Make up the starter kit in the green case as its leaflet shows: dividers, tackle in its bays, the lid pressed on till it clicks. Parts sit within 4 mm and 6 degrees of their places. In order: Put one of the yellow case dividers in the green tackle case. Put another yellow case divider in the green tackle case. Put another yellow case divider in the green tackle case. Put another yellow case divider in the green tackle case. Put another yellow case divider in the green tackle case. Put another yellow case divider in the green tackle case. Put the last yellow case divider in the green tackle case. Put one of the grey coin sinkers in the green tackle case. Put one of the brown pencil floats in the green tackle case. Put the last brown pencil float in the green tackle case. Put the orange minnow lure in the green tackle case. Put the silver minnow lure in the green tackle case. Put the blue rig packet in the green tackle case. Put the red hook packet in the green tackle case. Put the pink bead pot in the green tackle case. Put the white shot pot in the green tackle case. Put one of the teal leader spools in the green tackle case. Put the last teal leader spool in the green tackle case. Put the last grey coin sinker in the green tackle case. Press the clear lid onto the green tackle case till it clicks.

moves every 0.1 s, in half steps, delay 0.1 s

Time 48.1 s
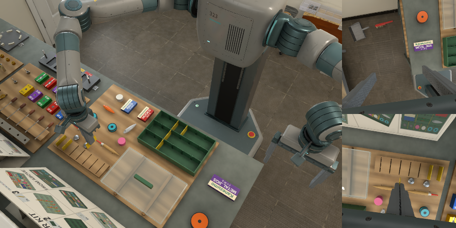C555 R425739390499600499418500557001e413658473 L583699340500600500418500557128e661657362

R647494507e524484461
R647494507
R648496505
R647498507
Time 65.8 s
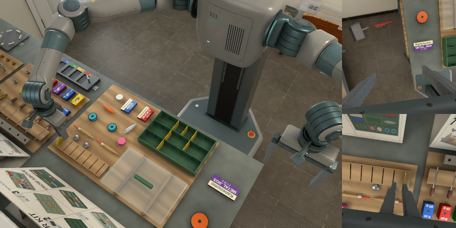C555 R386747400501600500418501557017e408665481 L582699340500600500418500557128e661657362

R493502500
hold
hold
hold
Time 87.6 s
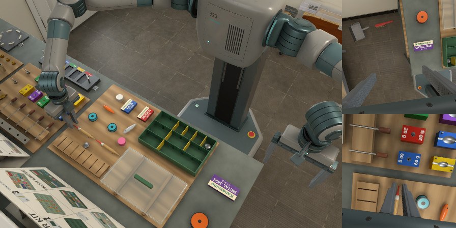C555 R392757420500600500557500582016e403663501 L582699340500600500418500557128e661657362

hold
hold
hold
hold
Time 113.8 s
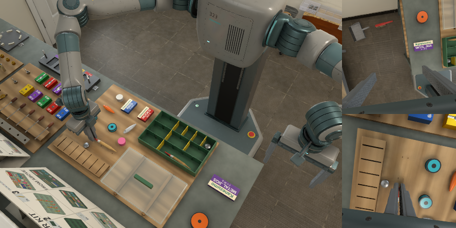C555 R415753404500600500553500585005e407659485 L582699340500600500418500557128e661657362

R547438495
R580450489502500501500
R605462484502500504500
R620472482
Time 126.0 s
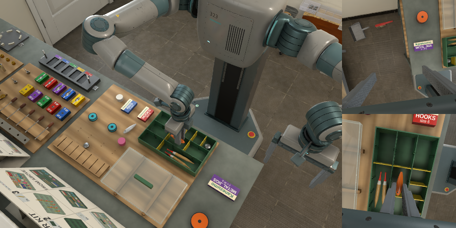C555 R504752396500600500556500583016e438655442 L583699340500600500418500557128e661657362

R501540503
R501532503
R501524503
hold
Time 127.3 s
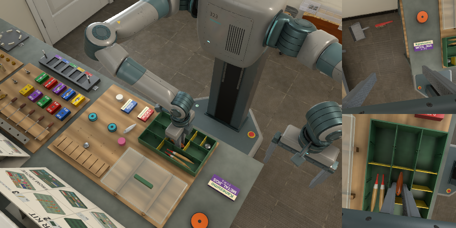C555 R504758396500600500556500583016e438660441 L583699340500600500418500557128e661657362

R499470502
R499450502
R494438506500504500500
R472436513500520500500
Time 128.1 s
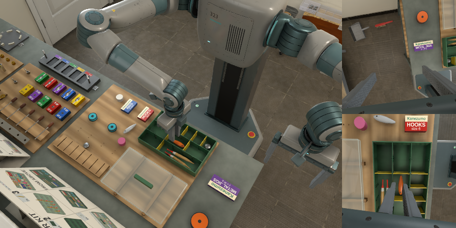C555 R494744399500600500576500565019e429649451 L583699340500600500418500557128e661657362

R382492544500620500500
R380498542500624500500e437494590
R379504544502624501500e443496589
R379508544502624501500e448498588
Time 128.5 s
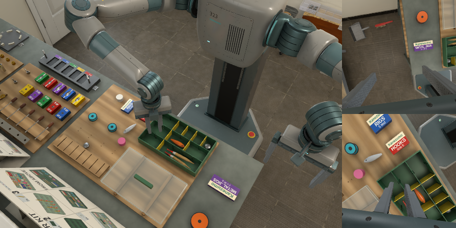C555 R472743407500600500600500493030e418648467 L583699340500600500418500557128e661657362

R382514544500620500500e452506586
R395526538500604500500
R413536533499582502500
R444542523501550503500
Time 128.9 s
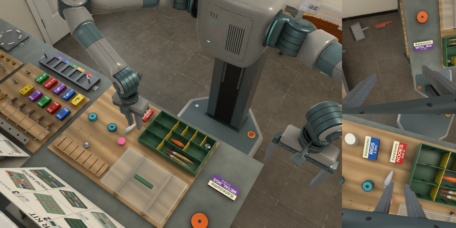C555 R454747413501600500577499436030e411650480 L582699341500600500418500557128e661657362

R471540512
R489526505500508500500
R498512503500502500500
hold
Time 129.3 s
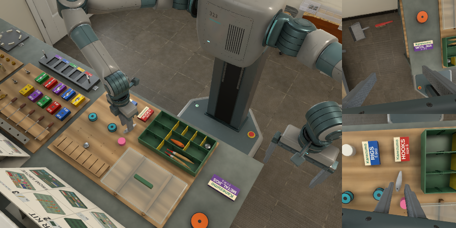C555 R451752414500600500570500428030e409653482 L583699340500600500418500557128e661657362

R501500503
hold
hold
R499512502500502500500
R496524502500504500500
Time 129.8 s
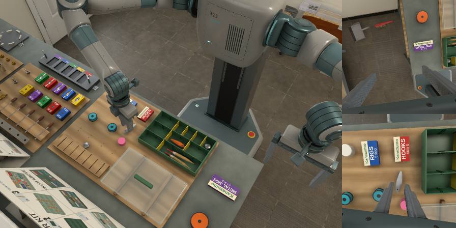C555 R451753414500600500569500428030e410653482 L583699340500600500418500557128e661657362

R496528502
R499522502
R499518502
R501514503
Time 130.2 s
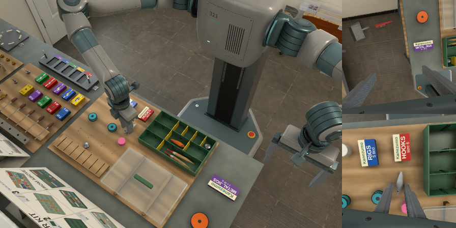C555 R450757414500600501568500427030e409656481 L582699340500600500418500557128e661657362

hold
R501504503
hold
hold
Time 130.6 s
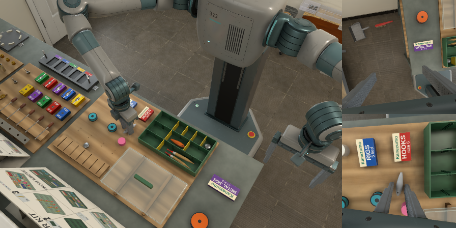C555 R450758414500600500568500427030e409657481 L583699340500600500418500557128e661657362

hold
R499498502500500500485
hold
hold
R501498503500500500497
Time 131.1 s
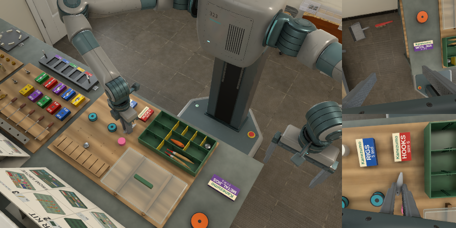C555 R450758414500600501568500427016e409657481 L583699340500600500418500557128e661657362

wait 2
R499496502
R499484502
R499470502e502482501
R501450503e502466508
R503436502500496500500
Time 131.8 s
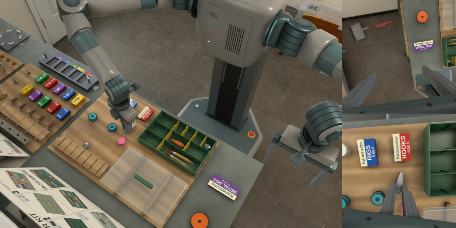C555 R450755414500600501568500427016e410654481 L582699340500600500418500557128e661657362

R517436499500480500500
R536442497500458500500
R557456495500428500500
R573468491500402500500
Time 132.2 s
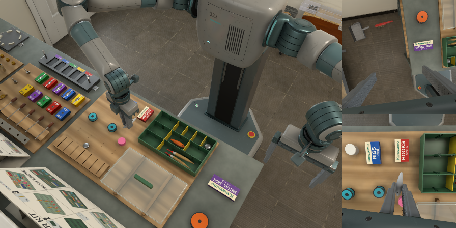C555 R454746414500600500578500438016e411649480 L583699341500600500418500557128e661657362

R582480490500386500500e526492447
R586488490500378500500e529494442
R586494490500376500500e534498439
R588500491501374498500e534506439
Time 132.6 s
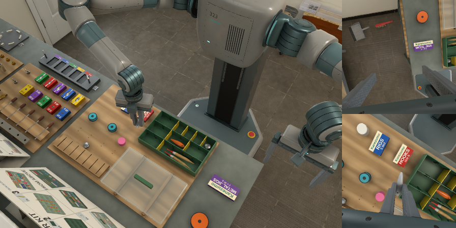C555 R467742412499600500600501497016e416647471 L583699340500600500418500557128e661657362

R587508489501374498500e535514437
R583516491501378498500e534518439
R567524494499396497500e529522450
R545526497498418499500
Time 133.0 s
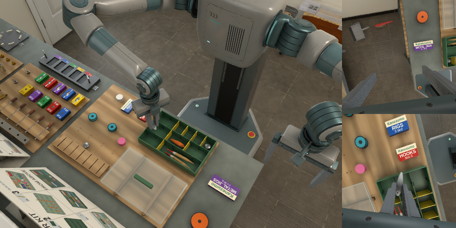C555 R481744409499600501578500563016e422649461 L583699340500600500418500557128e661657362

R524520499498450499500
R512510501
hold
hold
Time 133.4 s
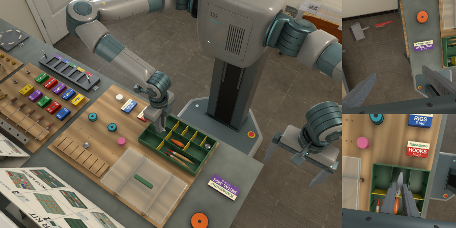C555 R485747409500600500557500582016e423651459 L582699340500600500418500557128e661657362

hold
R501504503500498500500
R501512503
R499524504
R499534504
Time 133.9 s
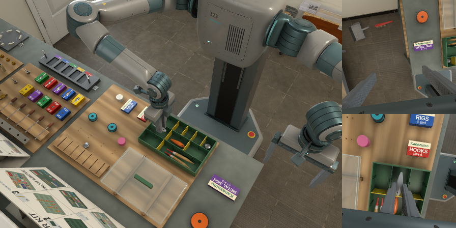C555 R486749409500600500556500583016e423652458 L583699340500600500418500557128e661657362

R499540504
R501540503
R499532502
R501524503
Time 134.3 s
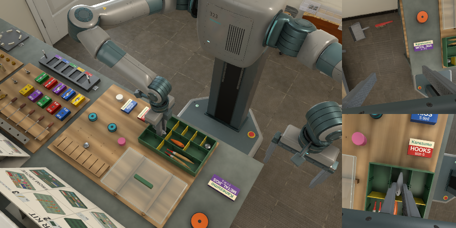C555 R486755409500600500556500583016e423657457 L583699340500600500418500557128e661657362

hold
hold
hold
hold
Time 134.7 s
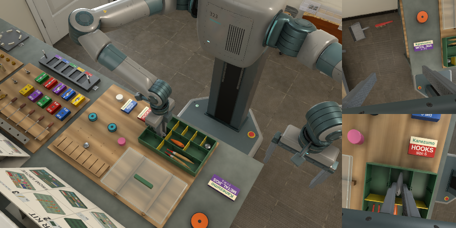C555 R486757409500600500556500583016e423658457 L583699340500600500418500557128e661657362

R499500502500500500504
hold
R499492502
R501478503
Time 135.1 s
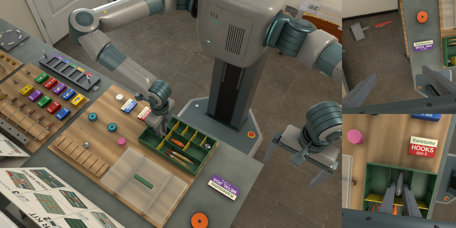C555 R486757409500600500556500583020e423658457 L583699340500600500418500557128e661657362

R501458503
R501442503
R488436518500512500500
R467438545500534500500e473456552
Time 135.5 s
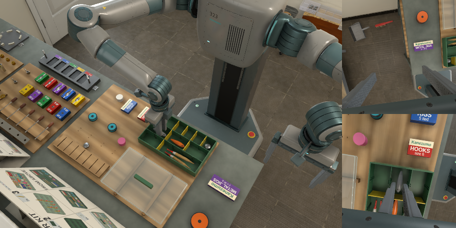C555 R485748410499600500559500581020e422654459 L583699340500600500418500557128e661657362

R445450574500564500500e450460585
R429464599500594500500e442468608
R419480614500616500536e433484629
R413492620500628500500e439496637
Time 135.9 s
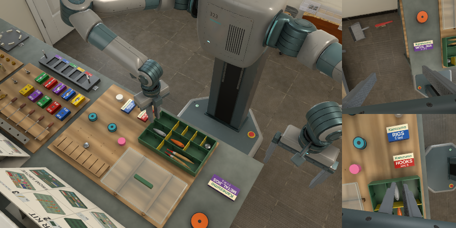C555 R475743423500600500588500548020e414648475 L582699341500600500418500557128e661657362

R413502620501632498500e443506647
R414510621501632498500
R419520614503622499500
R429532602502604501500
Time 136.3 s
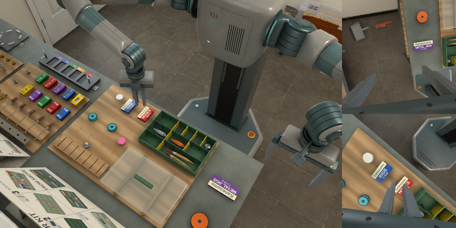C555 R461744443501600500597499476044e404650501 L583699340500600500418500557128e661657362

R447540575502574501500
R470544545502542501500
R488536518
Re499508494
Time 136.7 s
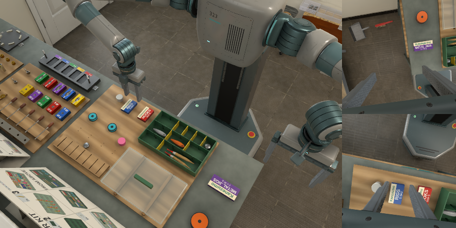C555 R454751452501600500584500446056e402656513 L582699341500600500418500557128e661657362

hold
R501502503
hold
hold
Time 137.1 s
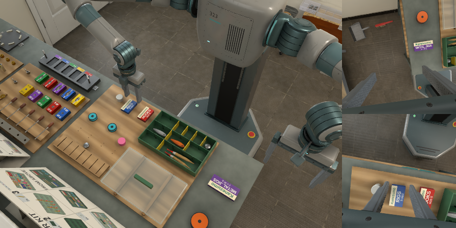C555 R454752452500600501584500446056e402656512 L582699341500600500418500557128e661657362

R499508502
R498518499
R498522499
R500520500
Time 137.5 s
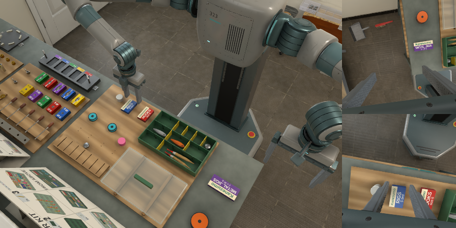C555 R454755452500600501584500446056e402658512 L582699341500600500418500557128e661657362

R501512503
hold
hold
hold
R501500503500500500482
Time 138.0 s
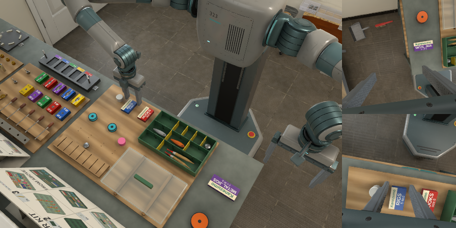C555 R454756452500600501584500446056e401659512 L582699341500600500418500557128e661657362

hold
hold
R501498503500500500495
R501496503500500500495
R502484501
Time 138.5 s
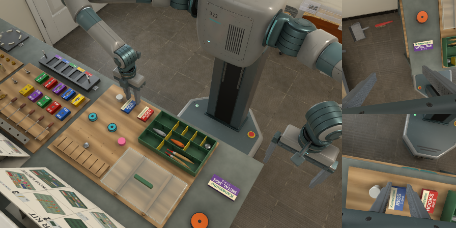C555 R454756452500600501584500446041e401659512 L582699341500600500418500557128e661657362

R500470500
R500450500
R504436498e505460503
R522436481501492498500e512452472
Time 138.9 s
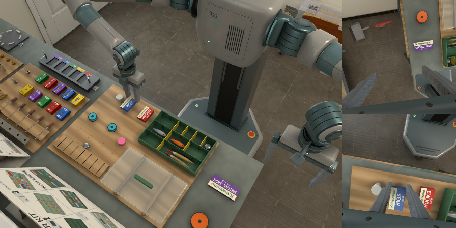C555 R454748451500600500584500446041e402655513 L582699341500600500418500557128e661657362

R547442459504482498500e518452426
R571454434509466497500
R585462420513454494500
R593472415517442492500
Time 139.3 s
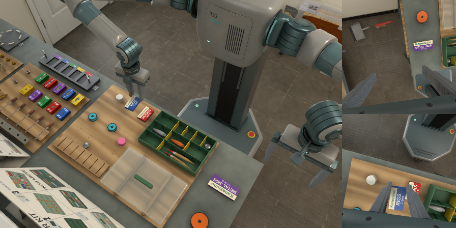C555 R463741443501600505592501460041e406648497 L582699341500600500418500557128e661657362

R596476415519434493500
R596480415519430496500e579486332
R596482415519428496500e590490337
R594484414520428499500
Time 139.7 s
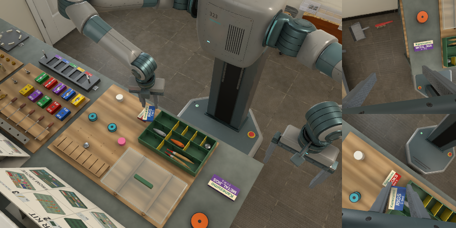C555 R478738428500599517600501498041e418645469 L582699340500600500418500557128e661657362

R592486413521426502500
R591488411519426503500
R589490410520428506500
R589492410518428509500
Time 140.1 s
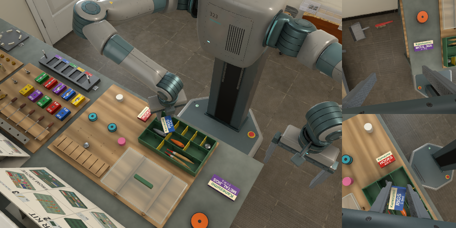C555 R495736411487595528590500544041e437646445 L583699340500600500418500557128e661657362

R587494409517428511500
R587498409514432512500
R585504410511438512500
R570512424508448510500
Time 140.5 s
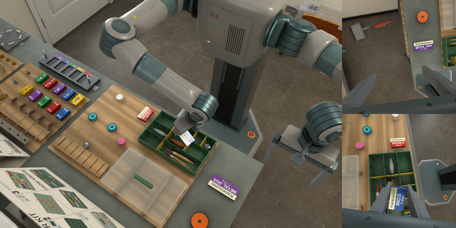C555 R508736397472591529570499571041e462649427 L583699340500600500418500557128e661657362

R552516444504460508500
R529514467501476506500
hold
R503502495
